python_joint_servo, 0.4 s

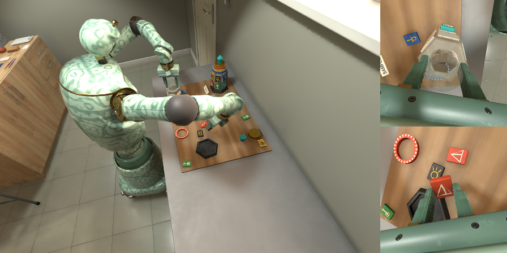R joints -15 121 -2 103 -59 78 -120, 395 -399 91, -23 40 -89, 97 15 -18, 31. L joints 124 0 -96 100 -100 97 -63, 384 -77 168, 0 0 -100, -75 66 0, 52. Torso joints 227. Base. Camera 45 -826 787, 30 55 -78, 80 -59 -11
right.servo_j([-0.257, 2.111, -0.030, 1.802, -1.034, 1.362, -2.094])
right.gripper.move(0.031)
left.servo_j([2.163, -0.006, -1.678, 1.740, -1.740, 1.691, -1.102])
left.gripper.move(0.052)
torso.move(0.227)
base.move(0.000, 0.000, 0.000)

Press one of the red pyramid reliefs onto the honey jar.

right.servo_j([-0.556, 2.056, 0.264, 1.921, -0.794, 1.222, -2.105])
right.gripper.move(0.000)
left.servo_j([2.154, -0.005, -1.687, 1.741, -1.747, 1.684, -1.096])
left.gripper.move(0.042)
